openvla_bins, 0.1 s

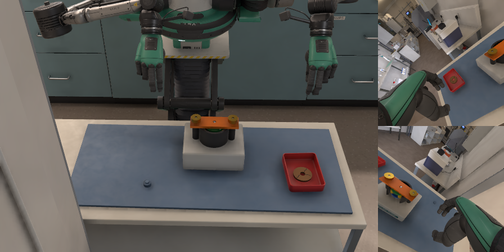R -91 -128 1283, 0 74 67, -4 67 -74, 42, tips 15 18 124, 24 75 125, 7 76 125, -10 40 66, -21 39 60. L 346 -119 1265, 0 74 67, 4 -67 74, 43, tips 15 -18 124, 24 -75 125, 7 -76 125, -10 -40 66, -22 -39 59. Base. Camera 1808, -1 -75 -67

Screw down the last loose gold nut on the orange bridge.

done
